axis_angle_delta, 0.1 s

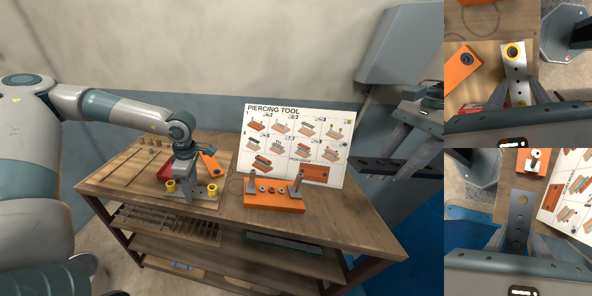R 590 -280 198, 0 0 -100, 97 25 0, 56. L 438 271 31, 0 0 -100, -97 -26 0, 56. Base. Head 22 33. Camera 140 35 462, 77 30 -56, 37 -93 0

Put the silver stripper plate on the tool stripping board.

right position: -0.1 0.0 0.4; rotation: 0.15 -0.98 -0.11 0.1; gripper: 4.6
left position: -0.1 0.0 -0.6; gripper: 4.6
base: 0.0 0.0 0.0
head: -0.2 0.1
